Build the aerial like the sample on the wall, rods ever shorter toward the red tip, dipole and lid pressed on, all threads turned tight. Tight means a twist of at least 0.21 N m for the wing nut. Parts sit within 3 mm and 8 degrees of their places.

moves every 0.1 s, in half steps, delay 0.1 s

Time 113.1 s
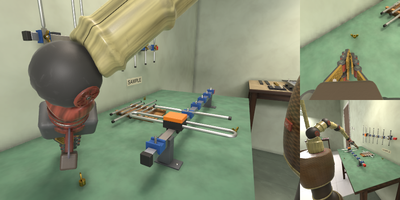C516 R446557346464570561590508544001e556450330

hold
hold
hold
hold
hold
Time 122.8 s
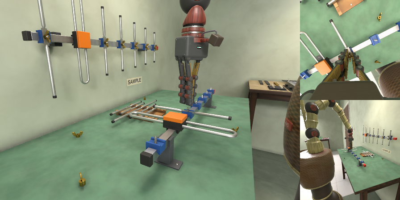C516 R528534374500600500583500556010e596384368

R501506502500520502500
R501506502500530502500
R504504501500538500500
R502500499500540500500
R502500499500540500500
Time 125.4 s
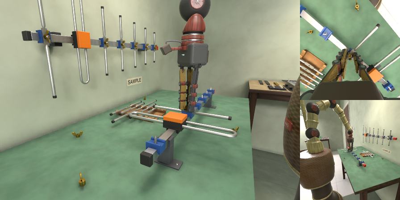C516 R528538373500600500526500403020e593386368

R529488509
R531490510
R523492508
R515494506
R509496504
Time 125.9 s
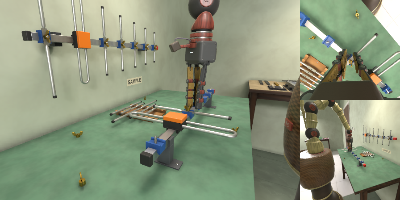C516 R534537375500600500526500404020e597383369

hold
R502496500
R502496500500500500480
R502496500
R500496500
hold
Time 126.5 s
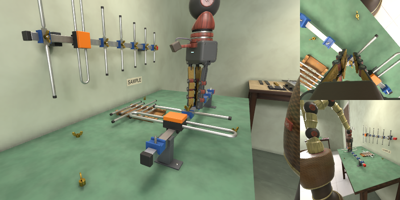C516 R535537376500600500526500404019e598383369

hold
hold
hold
hold
hold
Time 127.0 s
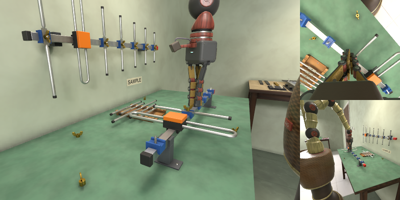C516 R535537376500600500526500404000e598383369

hold
R510498492500496502500
R513498483500488502500
R506500470500478500500
R487500464500472500500
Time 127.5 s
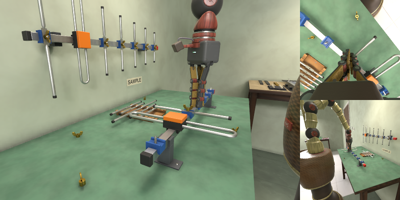C516 R536537373499600500532500405000e599383368

R458500464500470500500
R435498473500472500500
R439498482498472500500
R458498495498474500500
R478494523500474502500
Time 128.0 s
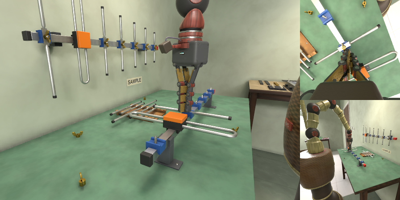C516 R523538366501600500555500417000e591387364

R494494548500474502500
R511494563500474502500
R528496561500474502500
R546498547500474500500
R557498529502474500500
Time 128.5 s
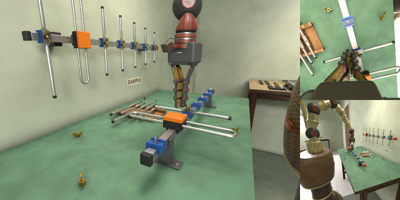C516 R524537378499600499574500432000e591387370

R558498507502474500500
R555498487502472500500
R530496471500472500500
R509498457500474498500
R479496445500474498500
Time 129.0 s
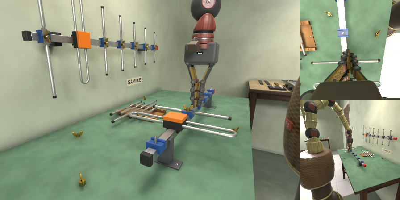C516 R536537376499600500588501453000e598383370

R464498437500474500500
R464496445500474500500
R474496464498474500500
R471496501498474501500
R465496530498474501500
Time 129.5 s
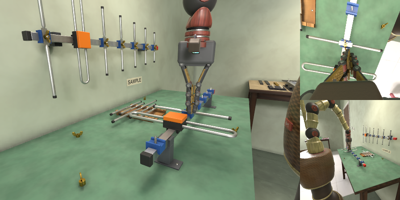C516 R528537364500600500597500475000e594385363

R468496554500474502500
R482496563500474500500
R506496564500474500500
R527496556501474502500
R543496542501474502500
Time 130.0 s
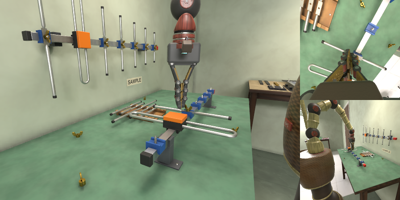C516 R523537378500600499600500499000e591387369

R552498524502474500500
R542496496502474500500
R536498472500474498500
R523498444500474498500
R515498427500474498500
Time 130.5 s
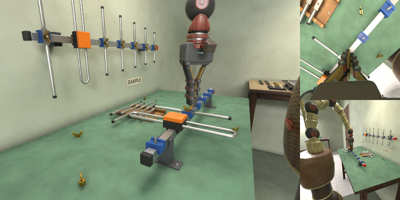C516 R533537378499600500597501523000e596384371

R509496434500474500500
R501496455500472500500
R478496480498474500500
R453496498498474500500
R441496520498474501500
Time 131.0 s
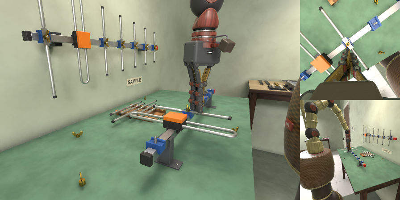C516 R532537366500600500589500546000e596384364

R447498536500474502500
R464496553500474502500
R483494560501474502500
R508496558502474500500
R525496548502474500500
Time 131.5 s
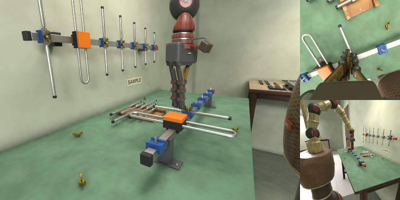C516 R521537377500600500575500566000e590388369

R537496524500474500500
R545498501500474500500
R553498470502474500500
R558496451502474500500
R551496453500474500500
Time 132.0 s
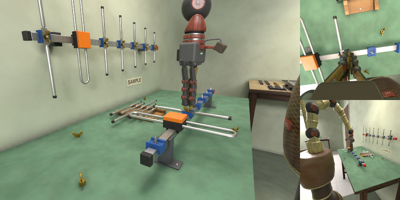C516 R532537378499600500557500582000e595385370

R534498465500474498500
R500498469499474498500
R467498469498474500500
R443496479500474500500
R433494495500474502500
